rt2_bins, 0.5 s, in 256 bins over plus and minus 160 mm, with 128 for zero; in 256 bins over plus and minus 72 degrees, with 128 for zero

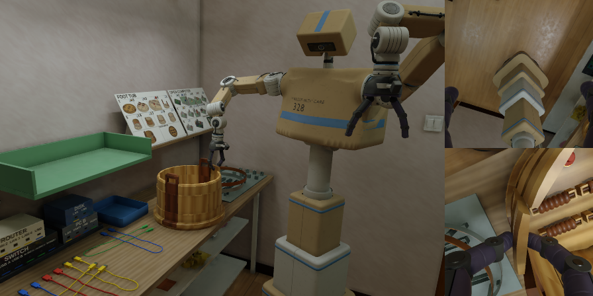R 229 -473 218, 7 0 -100, 100 2 7, 7, tips 0 -12 145, 0 12 146. L 335 400 561, 0 0 -100, 77 -64 0, 126, tips 0 75 146, 0 -74 147. Base. Camera 1189 828 716, -59 -77 -24, -80 61 2

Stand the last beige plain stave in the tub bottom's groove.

0 135 128 116 129 132 128 255 128 128 128 128 128 128 128 128 128 128 128 128 0 128 128 128 128 128 128 128 128 128
